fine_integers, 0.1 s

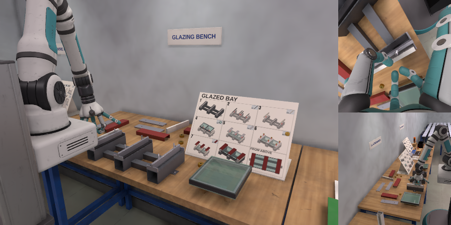R 371 155 101, 4 -14 -99, 0 99 -14, 21, tips 0 -19 133, 113 -37 129, 11 15 133, -10 15 133, -113 -36 129. Base. Camera -305 -687 512, 80 52 -30, 54 -84 -2
37060,15477,10140,-98,30893,-2242,2118,0,-1891,13288,11289,-3675,12867,1062,1502,13258,-1030,1533,13296,-11275,-3640,12934,0,0,0

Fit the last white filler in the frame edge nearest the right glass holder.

37816,15177,10958,305,30916,-2272,2280,0,-1991,13288,11278,-3681,12876,1162,1602,13258,-1230,1633,13296,-11261,-3626,12951,2,-2,0
